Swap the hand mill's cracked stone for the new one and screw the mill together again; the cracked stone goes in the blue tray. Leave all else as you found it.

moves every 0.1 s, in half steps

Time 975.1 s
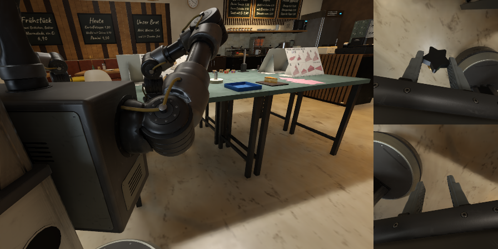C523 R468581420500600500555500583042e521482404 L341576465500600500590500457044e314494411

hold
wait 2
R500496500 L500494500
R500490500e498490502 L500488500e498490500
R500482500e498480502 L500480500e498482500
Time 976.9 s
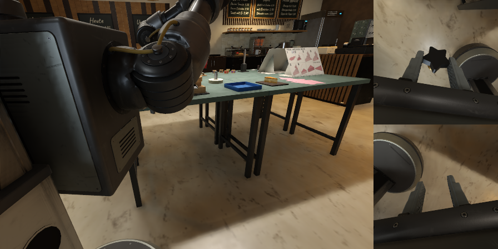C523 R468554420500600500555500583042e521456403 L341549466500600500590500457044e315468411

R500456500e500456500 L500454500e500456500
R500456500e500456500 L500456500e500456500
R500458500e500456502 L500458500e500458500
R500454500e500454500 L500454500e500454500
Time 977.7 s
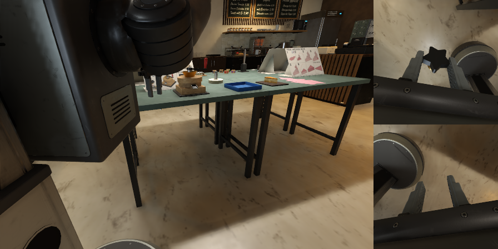C523 R468536420500600500555500583042e521438403 L341532466500600500590500457044e315450411

R500452500e500454500 L500452500e500452500
R500454500e500454500 L500454500e500454500
R500454498e500454500 L500452500e500454500
R500452498e500454500 L500452498e500454500
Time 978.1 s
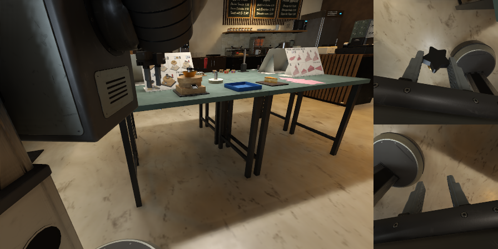C523 R468527420500600500555500583042e521429403 L341522466500600500590500457044e315441411

R500454500e500454500 L500454498e500454500
R500456500e500456500 L500454500e500454500
R500456500e500456500 L500454500e500454500
R500456500e500456500 L500456500e500456500
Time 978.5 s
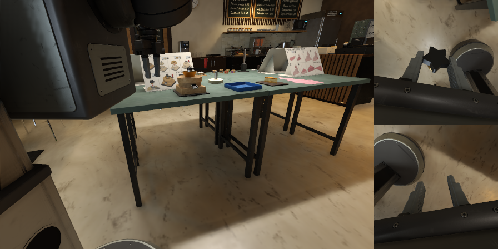C523 R468519420500600500555500583042e521420403 L341514466500600500590500457044e314432411

R500456500e500456500 L500454500e500456500
R500454500e500454500 L500454500e500456500
R500452500e500454500 L502452500e500454500
R500454500e500454500 L502454498e500454500
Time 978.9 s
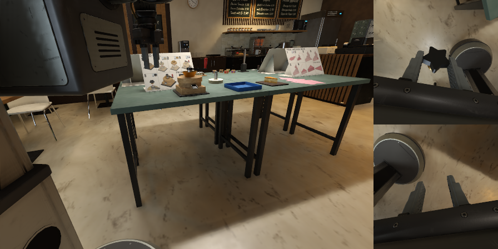C523 R468509421500600500555500583042e521411403 L341505466500600500590500457044e315423411

R502456498e500456500 L500456498e500454500
R502458498e500456502 L500458500e500456500
R500462500e500458504 L500460500e498458502
R500470500e498466506 L500468500e498464502
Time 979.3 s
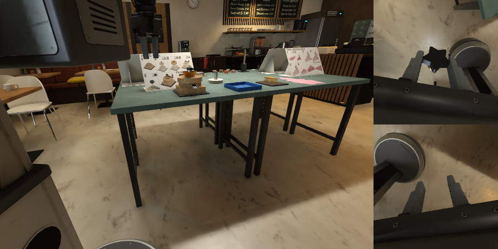C523 R468501420500600500555500583042e521403403 L341496466500600500590500457044e314415411

R500478500e498474504 L500478500e498474502
R500486498 L500486500e500486500
Le500494500
hold
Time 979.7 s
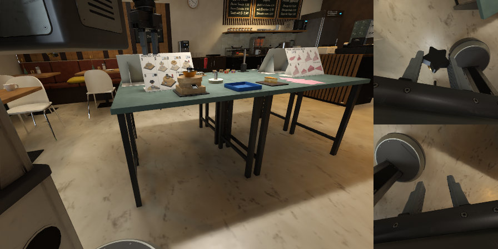C523 R468498420500600500555500583042e521399404 L341493466500600500590500457044e314411412

hold
hold
B500500499
B500500492
B500500480
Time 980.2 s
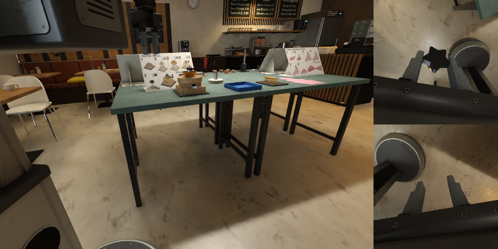C523 R469498420500600500557500582042e521399403 L343493467500600500590500456044e315411412

B500500467
R506500500 L506498500 B500500456
L508498501500502500500 B500500446
R504500498 B500500437
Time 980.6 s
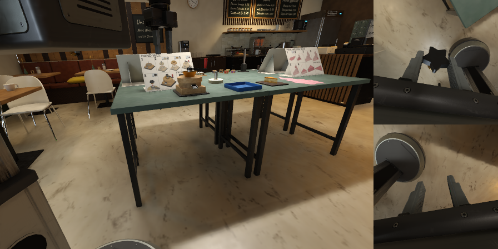C523 R484498413500600500568500574042e531399390 L366493477500600500582500443044e328411426

B500500431
B500500425
B500500423
L502498498 B500500421
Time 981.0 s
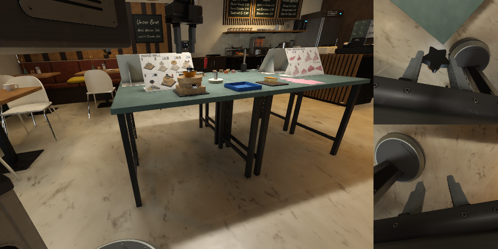C523 R504498397500600500582500557042e545399366 L403493487500600500568500426044e354411444

B500500423
B500500426
B500500432
L498498500 B500500440
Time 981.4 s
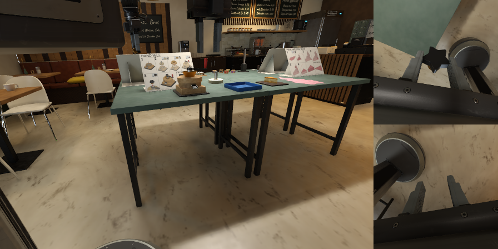C523 R519498379500600500592500538042e553399338 L440493487500600500550500414044e384411457

B500500449
B500500459
L496498502 B500500470
B500500483
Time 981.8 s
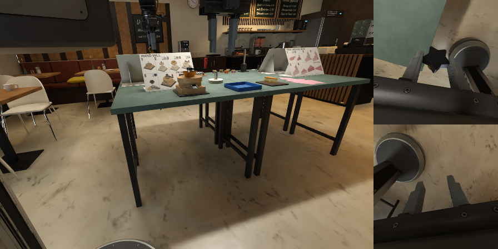C523 R526498368500600500596500528042e555399322 L459493485500600500540500409044e402411461

R498498504 L494500502 B501500494
B504500500
R498500502 B510500501
B517500501
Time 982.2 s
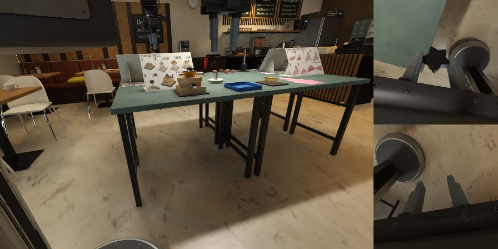C523 R527497370500600500596499527042e556399322 L460493487501600500540500408044e404411463

B524500500
R506502502 B530500500
B535500500
B541500500
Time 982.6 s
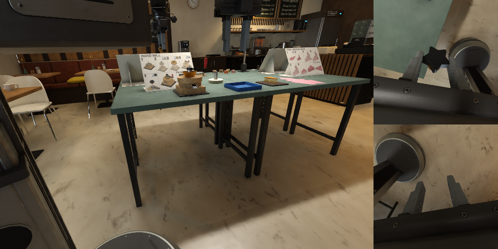C523 R538498379500600500596500527042e565399331 L471493496500600500540500408044e413411471

B546500500
B551500500
B555500500
B560500499
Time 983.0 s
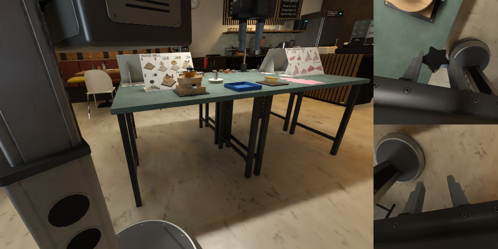C523 R553498395500600500596500527042e580399346 L487493512500600500540500408044e428411486

B564500499
B566500500
B569500500
B572500499
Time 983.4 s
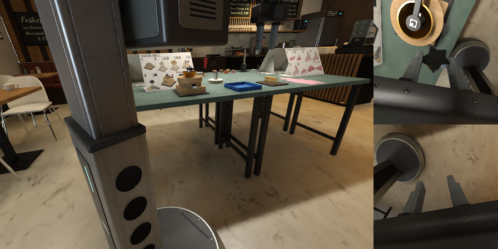C523 R574498415500600500596500527042e600399365 L508493532500600500540500408044e449411506

B573500499
B573500500
B574500500
B574500499
